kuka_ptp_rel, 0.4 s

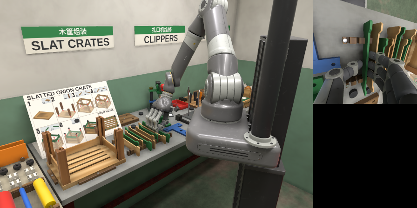R joints 76 38 30 127 4 33 -130, 386 -213 39, 21 37 -91, 47 78 42, 11, tips 0 -19 176, 30 16 178, 0 16 178, -30 16 177. Torso joints 762. Base. Camera 54 801 570, 29 -89 -34, -95 -31 0

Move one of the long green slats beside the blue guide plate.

GRIP(5.4)
SET_thumb({thumb_x 0.0, thumb_y 7.7, thumb_z -0.3})
SET_middle({middle_x 0.0, middle_y 1.0, middle_z 0.9})
